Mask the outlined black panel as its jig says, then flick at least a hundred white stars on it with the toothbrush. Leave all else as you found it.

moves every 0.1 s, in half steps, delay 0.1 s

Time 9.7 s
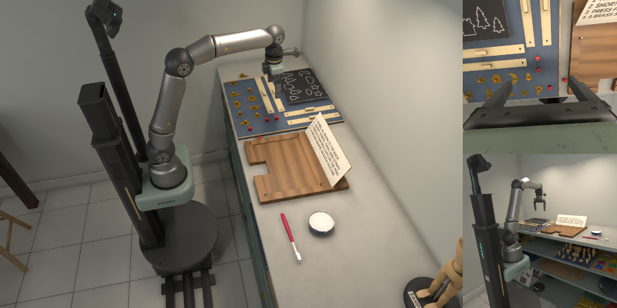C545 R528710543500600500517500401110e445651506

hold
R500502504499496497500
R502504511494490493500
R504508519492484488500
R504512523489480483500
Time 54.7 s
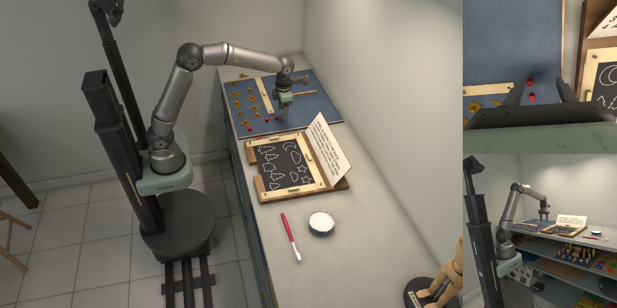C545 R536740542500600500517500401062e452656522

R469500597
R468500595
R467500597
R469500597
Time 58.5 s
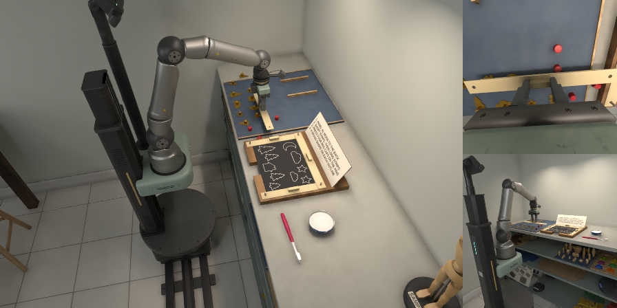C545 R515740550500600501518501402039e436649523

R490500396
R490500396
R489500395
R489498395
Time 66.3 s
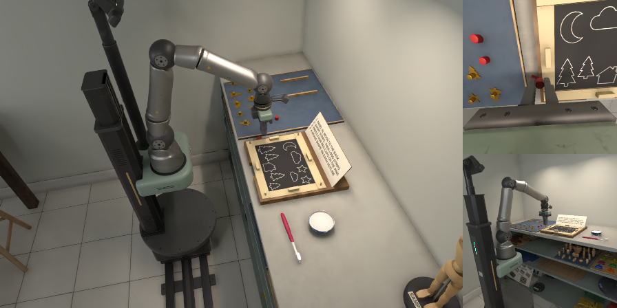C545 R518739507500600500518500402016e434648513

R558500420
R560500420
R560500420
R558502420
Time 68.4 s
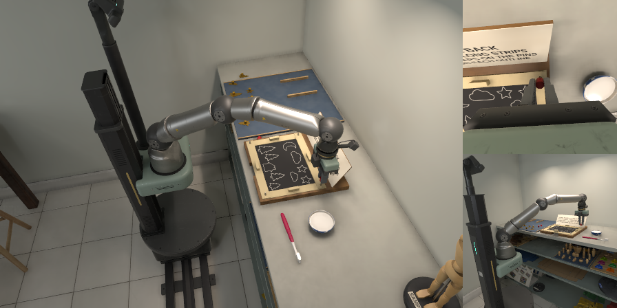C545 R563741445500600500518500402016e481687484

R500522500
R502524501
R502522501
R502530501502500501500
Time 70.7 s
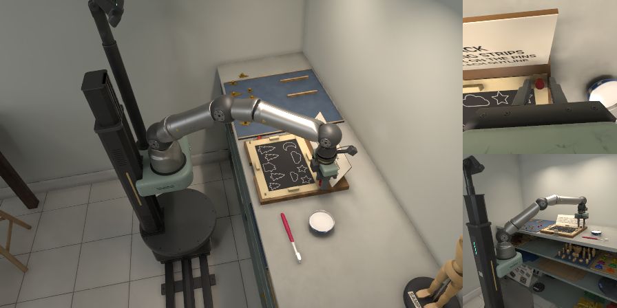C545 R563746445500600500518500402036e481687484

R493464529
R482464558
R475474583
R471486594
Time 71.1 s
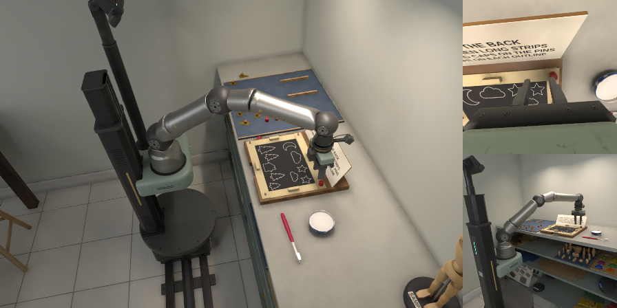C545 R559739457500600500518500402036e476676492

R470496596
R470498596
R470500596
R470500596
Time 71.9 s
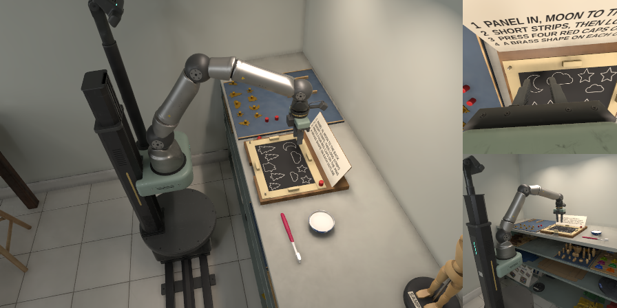C545 R546738500500600500518500402036e458659512

R470500596
R470500596
R470500596
R470500596
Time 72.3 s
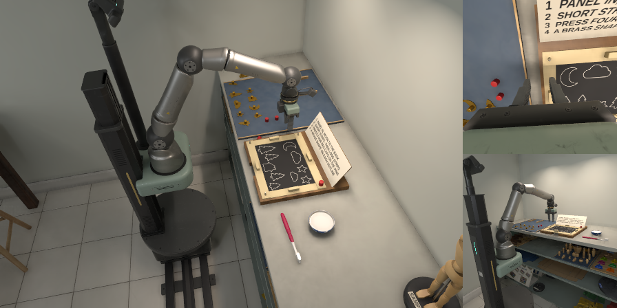C545 R540738519500600500518500402036e453656517

R470504596
R471512592
R476520579
R485530552
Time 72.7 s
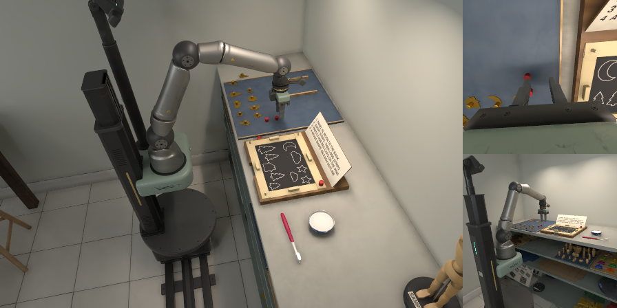C545 R533740540500600500518500402036e449654523

R492530527
R496516509
hold
hold
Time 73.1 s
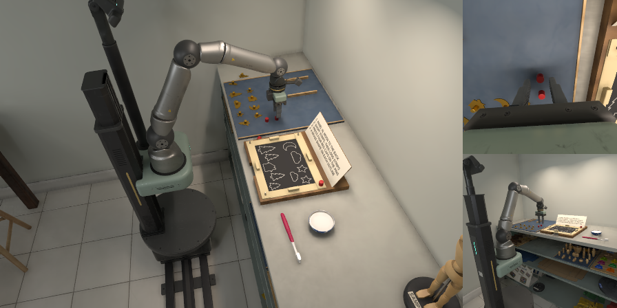C545 R532745545500600500518500402036e449654525

hold
R500512500
R500524500
R500528500
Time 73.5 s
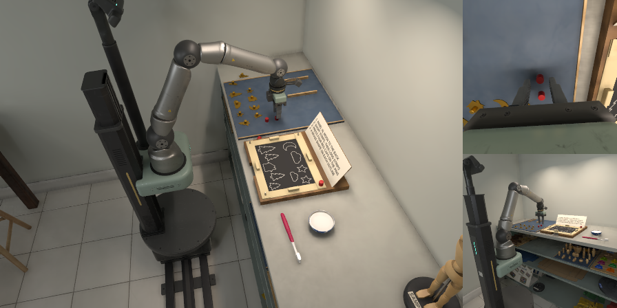C545 R532746545500600500518500402036e449655525

R498524499
R498516499
hold
hold
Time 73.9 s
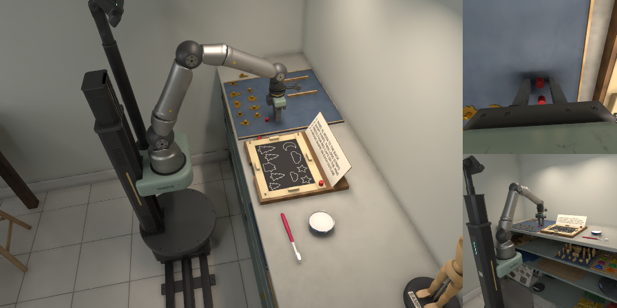C545 R531751545500600500518500402036e451655526

hold
R500500500500502500464
hold
hold
hold
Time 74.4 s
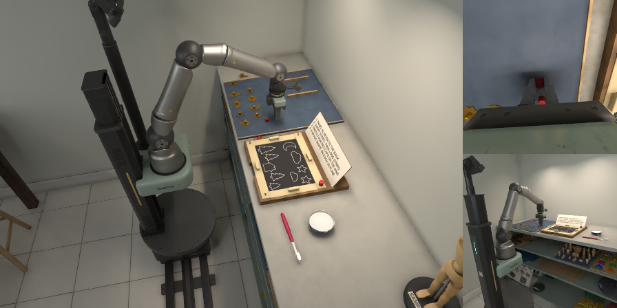C545 R531751545500600500517500401016e451655526

R503488497
R505468491
R514454475
R530454449
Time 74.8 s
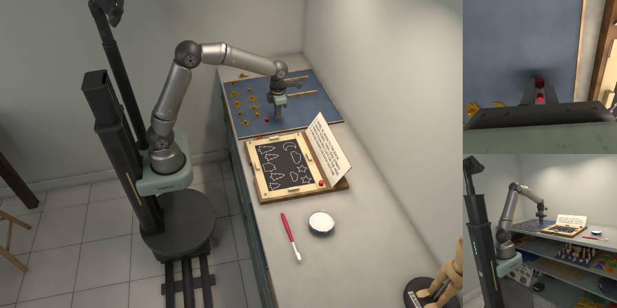C545 R532746544500600500517500402016e450655525

R544466429
R548482420
R549494416
R549500416
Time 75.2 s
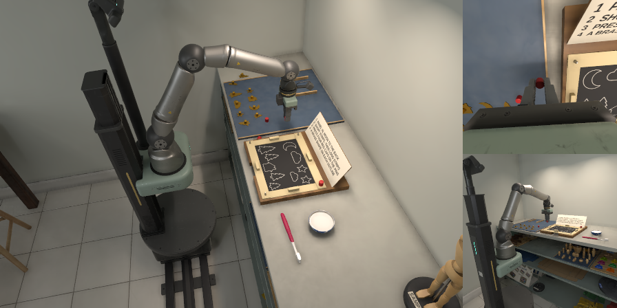C545 R542739528500600500517500401016e454656521

R545504427
R534504444
R520502465
hold
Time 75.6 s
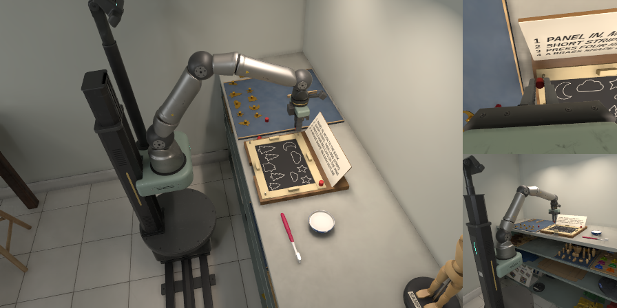C545 R551740513500600500517500401016e462661516

R501500498
hold
hold
R500514500
R500528500
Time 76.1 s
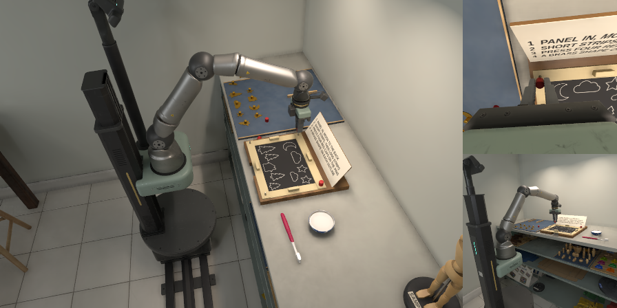C545 R551740512500600500517500401016e463662516

R500532500
R498528499
R500526500
R500530500
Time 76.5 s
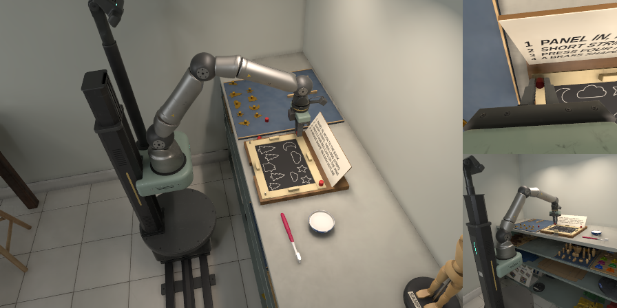C545 R551746512500600500517500401016e464662516

R500534500
R500532500
R500524500
R500516500
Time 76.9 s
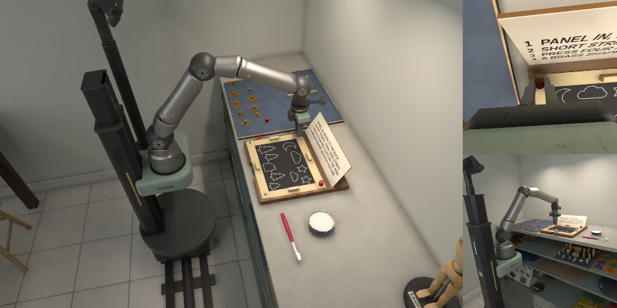C545 R551746512501600500517500401016e464663516

R500510500
R500506500
hold
R500504500
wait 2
R500500500500500500500
hold
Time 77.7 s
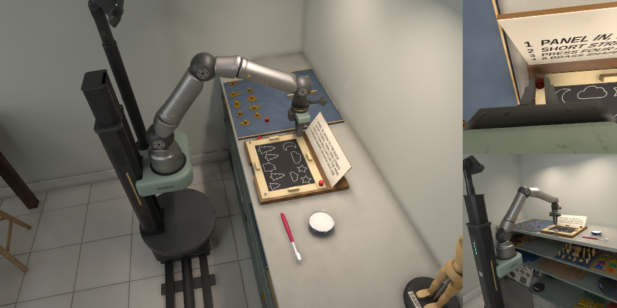C545 R551746512501600500517500401016e464663516

hold
hold
R500500500500500500520
hold
hold
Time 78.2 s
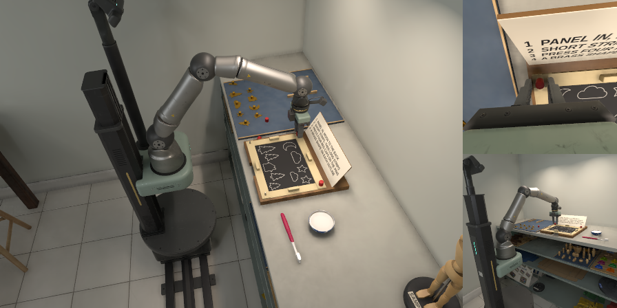C545 R551746512501600500517500401036e463662515

hold
R499494502
R493480508
R480468518
R462466537499498502500
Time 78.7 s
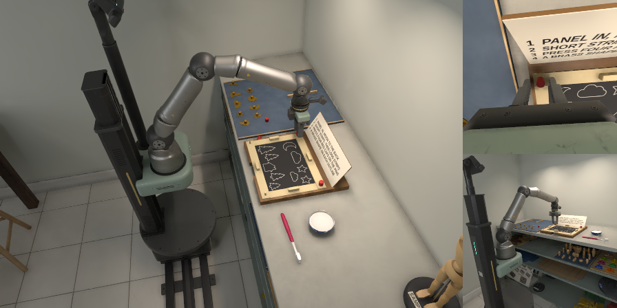C545 R550744513501600500517500401036e462662516

R447474555
R437486564
R435494565
R434500567
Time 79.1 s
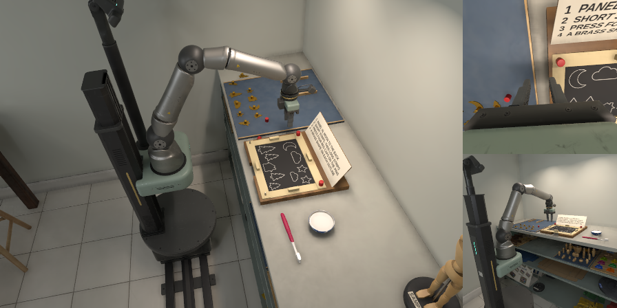C545 R539738524500600500518500402036e452655519

R435504565
R441512561
R450522552
R466530534
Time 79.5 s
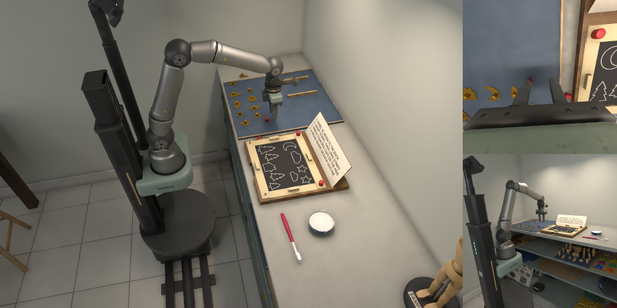C545 R524740540500600500518500402036e440650522

R483528517
hold
R499504502
hold
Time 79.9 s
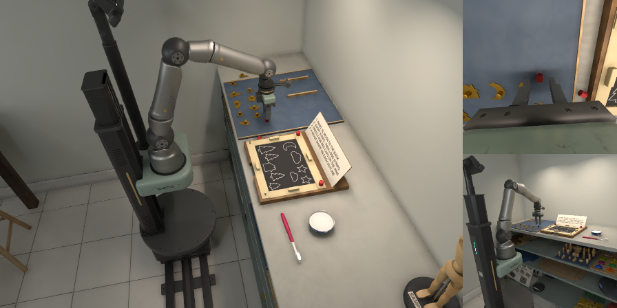C545 R520745543500600500518500402036e440650523

hold
R500512500
R500524500
R500528500
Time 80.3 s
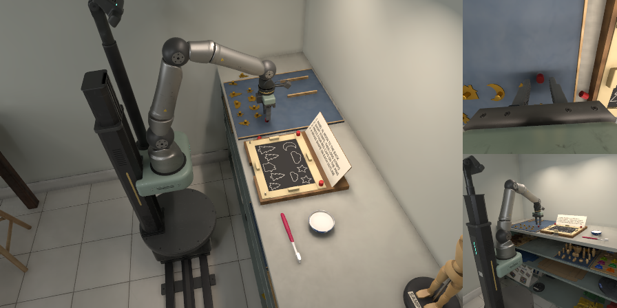C545 R520747544500600500518500402036e441651523

R498524499
R500514500
hold
hold
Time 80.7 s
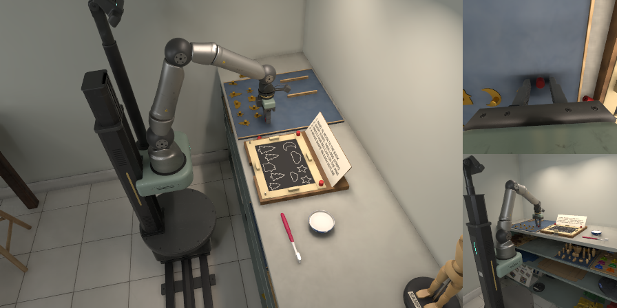C545 R520751544500600500518500402036e442651523

R500500500500502500464
hold
hold
hold
R499496497
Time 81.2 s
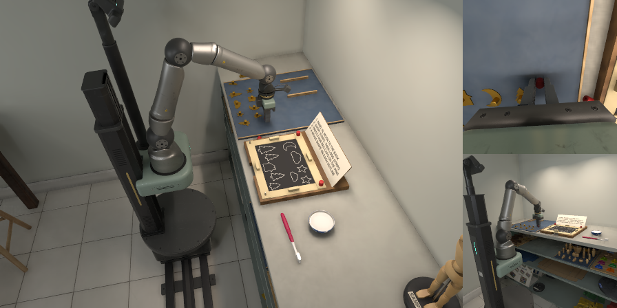C545 R520751544500600500517500401016e442651523

R498478493
R500458483
R498452454
R496458426
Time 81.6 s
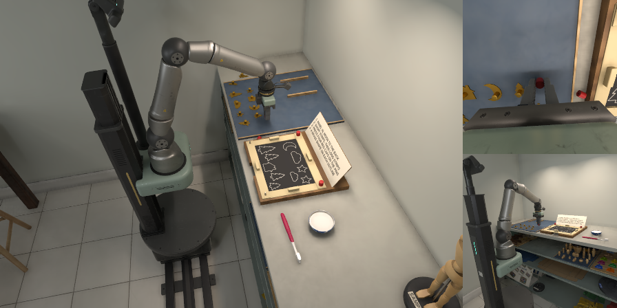C545 R520743538500600500517500401016e438649521

R492474409
R492490403
R493498399
R494500397
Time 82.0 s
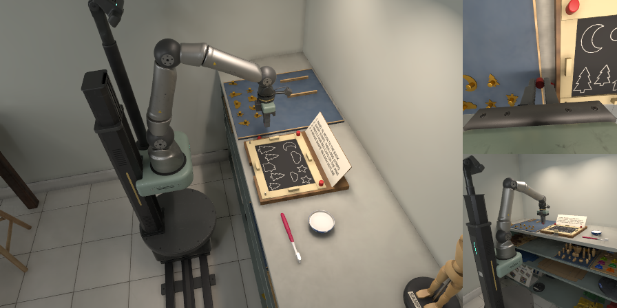C545 R518740517500600500517500401016e434648516

R492500396
R492500398
R493500399500500500500
R493500399
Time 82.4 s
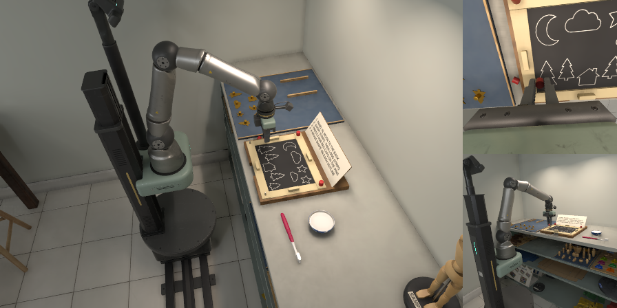C545 R517740497500600500517500402016e434648512

R492502396
R492502396
R493500399
R493500399
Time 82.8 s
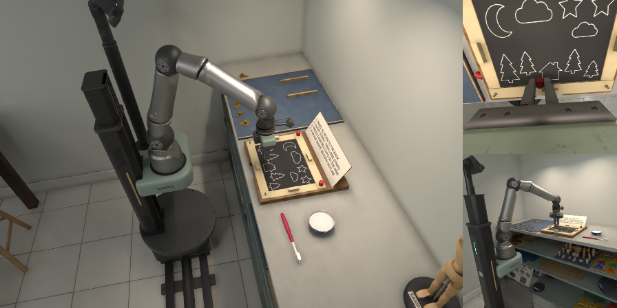C545 R515740474500600501517501402016e437649507

R493500399
R493500399
R495502402
R493502405
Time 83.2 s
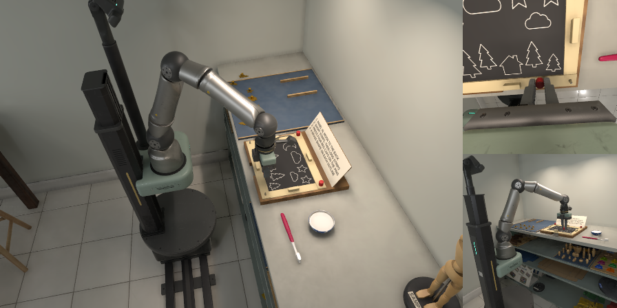C545 R514740451500600501517501402016e442652500

R494502425
R496504447
R499504474
hold
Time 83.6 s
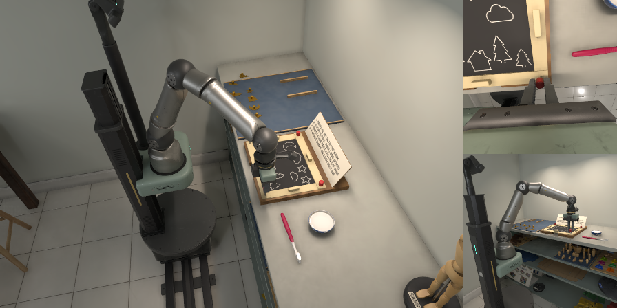C545 R512741436500600501517501402016e448655493

R502498501
hold
R500502500
R500514500
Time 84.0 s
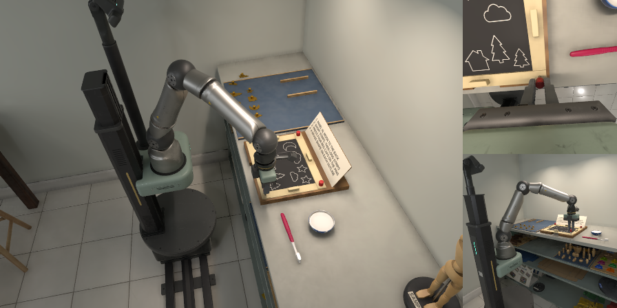C545 R512740436500600500517500402016e448655493

R501524498
R501528498
R500528500
R501528498
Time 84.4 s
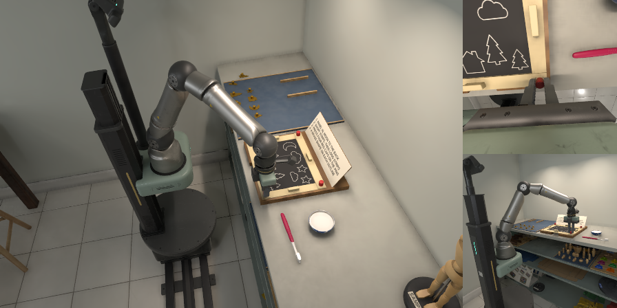C545 R512745436500600501517501402016e449656492

R501528498
R501530498
hold
R501522498
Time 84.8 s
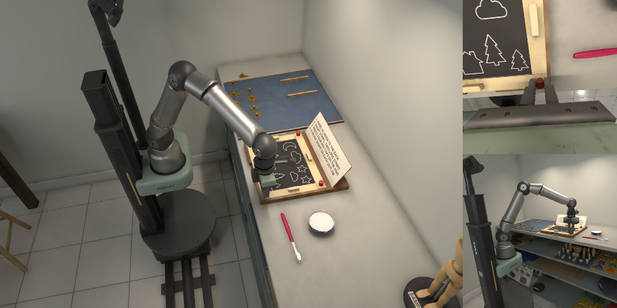C545 R512746436500600500517500402016e449656492

R501516498
R501510498
R501506498
hold
hold
R500500500
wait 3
R500500500500500500514
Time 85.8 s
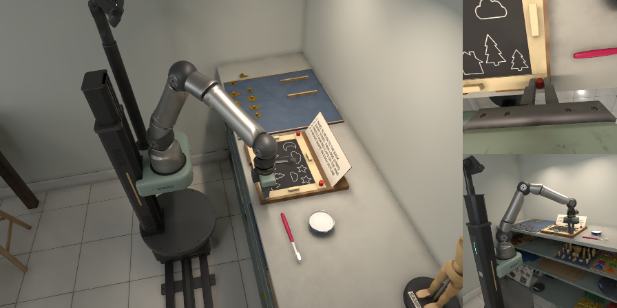C545 R512746436500600500517500402016e449656492

hold
hold
hold
R500496500500498500500
R500484504500494500500
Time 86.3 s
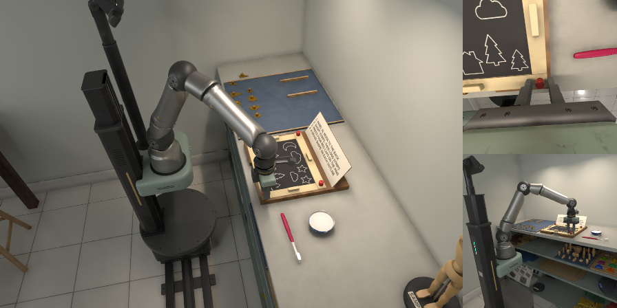C545 R512746436500600500518500402030e449656492

R501472515500488500500
R501470530500478500500
R499476547500470500500
R497482563500466500500
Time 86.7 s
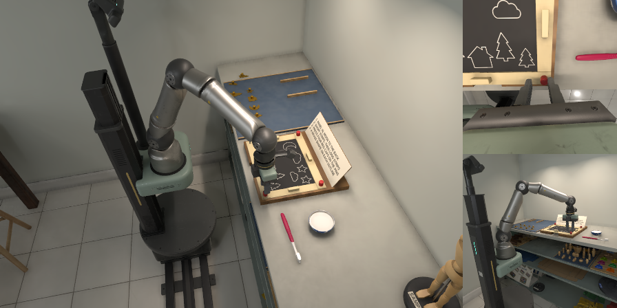C545 R512741440500600500527500404030e446654494

R497488576500466500500
R497496580500466500500
R497500580500466500500
R498500578500466500500
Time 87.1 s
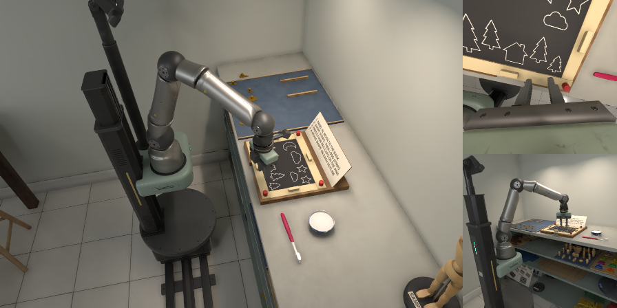C545 R512738458500600500554500416030e437649502

R499500577502466501500
R497500576502466501500
R497498576500466500500
R499500577500466500500
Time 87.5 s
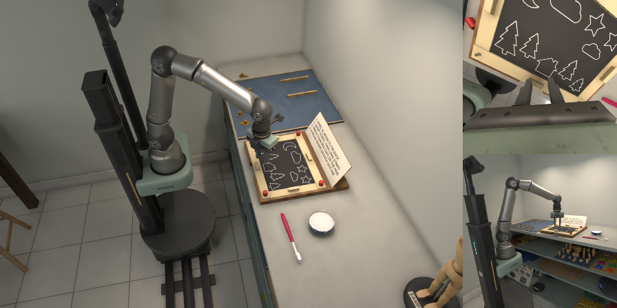C545 R511738473500600500572500431030e433648505

R499500577500464500500
R497500576500466500500
R496500578500466500500
R499502581500466500500
